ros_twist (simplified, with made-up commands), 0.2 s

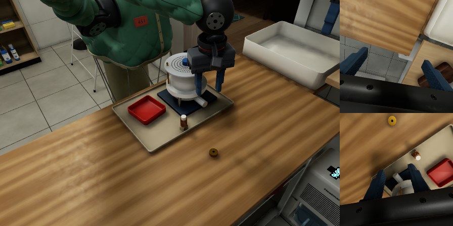R 719 -228 173, 0 0 -100, -48 -88 0, 46. L 885 55 322, 0 0 -100, 0 100 0, 110. Camera 1071 -658 604, -56 46 -69, 67 75 -5

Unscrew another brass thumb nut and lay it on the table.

right_twist: {linear: {x: -0.177, y: 0.119, z: 0.070}, angular: {x: 0.00, y: -0.01, z: -1.73}}
right_gripper: {position: 0.046}
left_twist: {linear: {x: 0.000, y: 0.000, z: 0.000}, angular: {x: 0.00, y: 0.00, z: 0.00}}
left_gripper: {position: 0.110}
